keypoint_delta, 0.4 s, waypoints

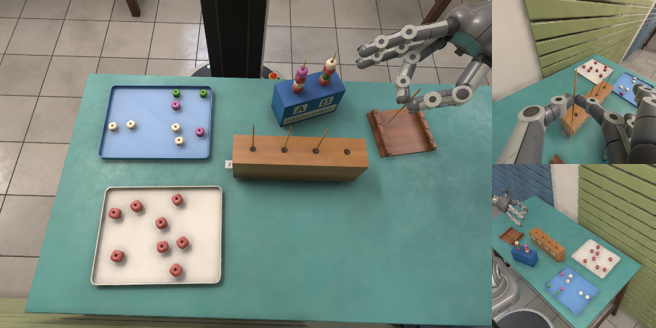R 289 429 294, -67 46 -59, -68 -4 73, 0, tips 0 -12 176, 30 109 169, 0 10 178, -30 108 169. Base. Camera 1512, 1 93 37, 100 -1 0

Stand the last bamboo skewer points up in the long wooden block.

R448536505508429464505429460t500503499i500500500m500494498r500500500 B500500500
